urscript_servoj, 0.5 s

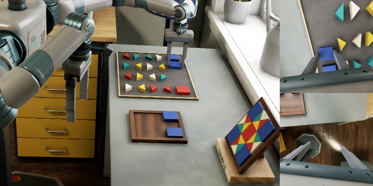R joints 108 69 -73 132 -61 110 -111, 380 -351 228, 0 0 -100, 0 -100 0, 128. L joints 91 62 -92 85 90 -89 -56, 629 500 26, 0 0 -100, -98 -19 0, 58. Torso joints 636. Camera 706 -1547 967, -10 87 -48, 98 16 8
servoj([1.8862, 1.2128, -1.2664, 2.3019, -1.0639, 1.9243, -1.9416]) # right
rq_move(0) # right
servoj([1.5854, 1.0752, -1.6042, 1.4774, 1.5740, -1.5465, -0.9816]) # left
rq_move(139) # left
set_torso([0.636])

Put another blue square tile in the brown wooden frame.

servoj([1.6052, 1.0725, -1.5948, 1.4899, 1.5813, -1.5749, -0.9666]) # left
rq_move(155) # left
